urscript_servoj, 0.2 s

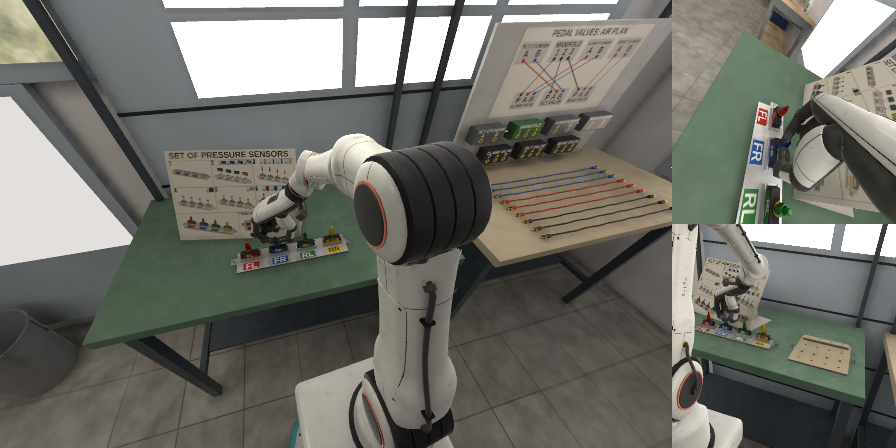R joints -3 11 110 28 61 -106, 562 162 913, -2 0 -100, 37 93 -1, 0, tips 24 52 153, 27 81 156, 9 62 91, -14 59 81, -31 59 73. Torso joints 422. Base. Camera 19 132 1492, 68 -21 -70, -30 -95 0
servoj([-0.0602, 0.1933, 1.9174, 0.4852, 1.0577, -1.8569])
rq_move(255)
set_thumb([0.024, 0.052, 0.153])
set_index([0.027, 0.081, 0.156])
set_middle([0.009, 0.062, 0.091])
set_ring([-0.014, 0.059, 0.081])
set_little([-0.031, 0.059, 0.073])
set_torso([0.422])
set_base([0.000, 0.000, 0.0000])

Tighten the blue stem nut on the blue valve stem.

servoj([-0.1005, 0.0825, 2.0639, 0.5702, 0.7532, -1.5120])
set_thumb([0.027, 0.066, 0.147])
set_index([0.028, 0.068, 0.148])
set_middle([0.009, 0.063, 0.089])
set_ring([-0.014, 0.060, 0.080])
set_little([-0.031, 0.059, 0.072])
set_base([0.000, 0.000, 0.0002])
